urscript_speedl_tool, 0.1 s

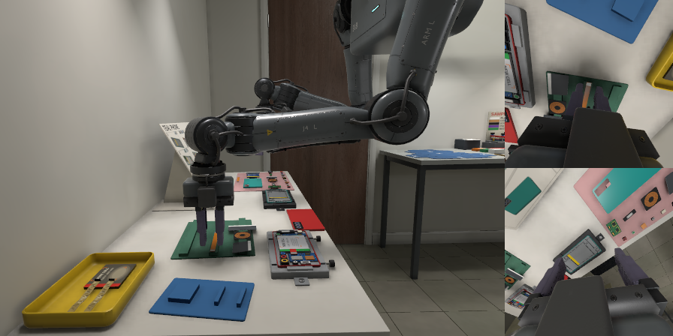R 46 110 1026, 0 100 0, 50 -1 87, 94. L -89 237 564, 0 100 0, -100 0 -3, 23. Base. Camera 273, 0 17 99, 100 3 0

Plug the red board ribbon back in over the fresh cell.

speedl(in_tool([0.000, 0.000, 0.000, 0.00, 0.00, 0.00]), a=5) # right
rq_move(0) # right
speedl(in_tool([-0.006, -0.007, 0.040, 0.00, 0.00, 0.00]), a=5) # left
rq_move(213) # left
set_base([0.000, 0.000, 0.00])
